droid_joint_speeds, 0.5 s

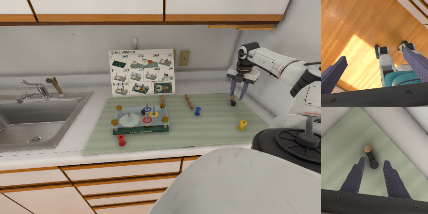R joints 78 103 -75 59 -103 84 54, 192 -843 77, -4 -29 -96, -99 14 0, 42. L joints 141 49 -105 118 131 -96 68, 319 192 244, 0 0 -100, 0 -100 0, 128. Torso joints 388. Base. Head -51 35. Camera 125 -69 449, 51 -64 -57, -78 -62 0

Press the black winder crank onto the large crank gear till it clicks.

[-0.04, 0.03, -0.19, 0.03, 0.12, -0.19, 0.02, 0.68, 0.00, 0.00, 0.00, 0.00, 0.00, 0.00, 0.00, 0.00, 0.000, 0.000, 0.000, 0.000, 0.00, 0.00]
